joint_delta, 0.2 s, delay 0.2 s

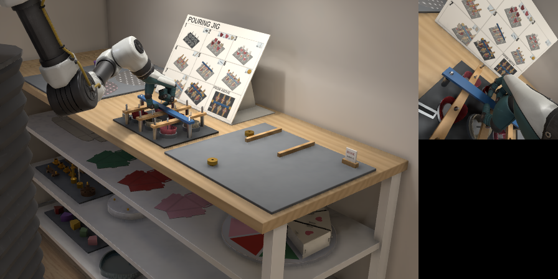R joints 3 18 92 -12 -71 47, 438 -423 854, -4 -6 -100, 71 -70 2, 7, tips 19 31 107, 20 61 108, 7 45 63, -10 43 56, -22 42 51. Torso joints 438. Base. Camera -1212 -771 1447, 92 11 -38, 13 -99 1

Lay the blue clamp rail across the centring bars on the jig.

R504499493504498496493t501510495i501487492m500500500r500500500l501499501 B500500500
